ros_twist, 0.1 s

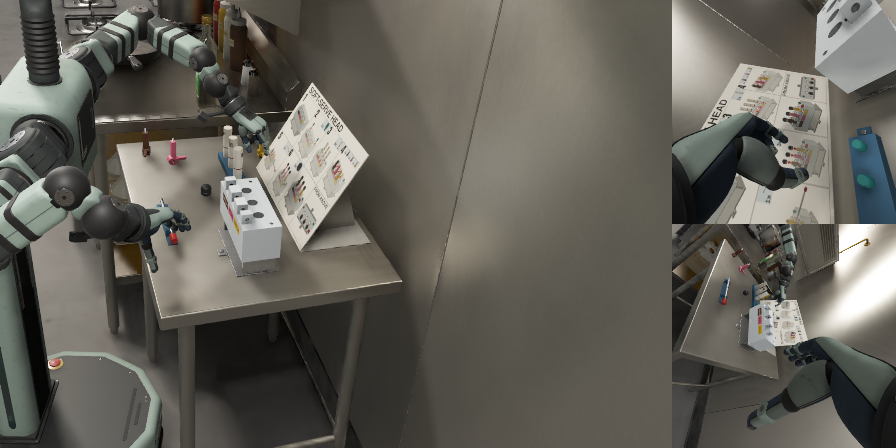R 345 -382 1132, 33 16 -93, 31 91 27, 81, tips 13 -10 103, 18 89 104, 3 90 105, -11 90 102. L 504 257 991, 24 -1 -97, -81 56 -20, 27, tips 12 -12 104, 12 -67 105, 5 -37 62, -8 -33 56. Base. Camera 501 -1496 1954, 11 82 -56, 99 -6 10

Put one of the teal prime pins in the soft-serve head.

right_twist: {linear: {x: -0.004, y: 0.004, z: 0.003}, angular: {x: 0.00, y: 0.00, z: 0.00}}
right_gripper: {position: 0.081}
right_thumb: {thumb_x: 0.000, thumb_y: 0.000, thumb_z: 0.000}
right_index: {index_x: 0.000, index_y: 0.000, index_z: 0.000}
right_middle: {middle_x: 0.000, middle_y: 0.000, middle_z: 0.000}
right_ring: {ring_x: 0.000, ring_y: 0.000, ring_z: 0.000}
left_twist: {linear: {x: -0.100, y: 0.001, z: -0.158}, angular: {x: 0.48, y: 0.35, z: -0.40}}
left_gripper: {position: 0.027}
left_thumb: {thumb_x: 0.000, thumb_y: 0.000, thumb_z: 0.000}
left_index: {index_x: 0.000, index_y: 0.000, index_z: 0.000}
left_middle: {middle_x: 0.000, middle_y: 0.000, middle_z: 0.000}
left_ring: {ring_x: 0.000, ring_y: 0.000, ring_z: 0.000}
cmd_vel: {linear: {x: 0.000, y: 0.000}, angular: {z: 0.00}}
